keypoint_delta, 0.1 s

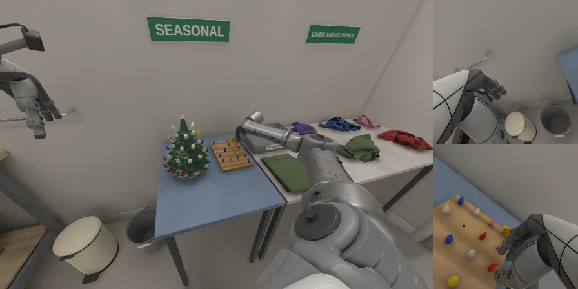R 156 516 821, 0 100 0, -29 0 96, 23, tips 15 31 134, 25 70 135, 6 70 136, -11 44 71. L -406 148 321, 0 100 0, 61 0 -80, 104, tips 9 10 133, 25 -112 135, 6 -113 135, -11 -113 131. Base. Head -37 33. Camera 591, 0 55 84, 100 0 0

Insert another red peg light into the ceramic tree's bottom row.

R499518500498499506502499492t501505500i500495500m500495500r500500500 L500500500500500501500500501 B500500500
